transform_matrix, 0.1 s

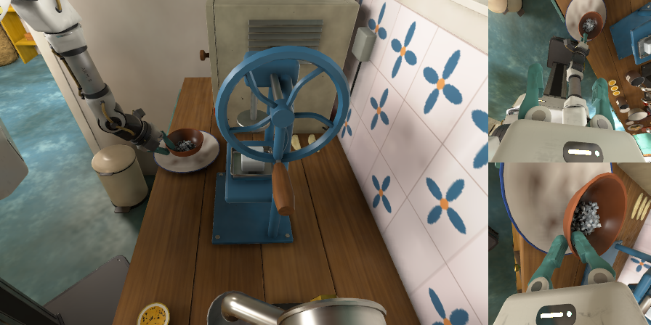R 464 -71 73, 59 -13 -80, 78 -18 60, 7. L 484 15 495, 0 0 -100, 0 -100 0, 72. Camera 199 -675 605, 50 52 -69, 72 -70 0
right matrix: 0.218 0.779 0.588 0.464 0.976 -0.177 -0.126 -0.071 0.006 0.601 -0.799 0.073; gripper: 0.007
left matrix: 1.000 0.001 -0.002 0.484 0.001 -1.000 0.000 0.015 -0.002 0.000 -1.000 0.495; gripper: 0.072

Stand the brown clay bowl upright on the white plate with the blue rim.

right matrix: 0.149 0.790 0.594 0.474 0.989 -0.127 -0.079 -0.056 0.014 0.599 -0.800 0.066; gripper: 0.000
left matrix: 1.000 0.001 -0.003 0.484 0.001 -1.000 0.002 0.015 -0.003 -0.002 -1.000 0.495
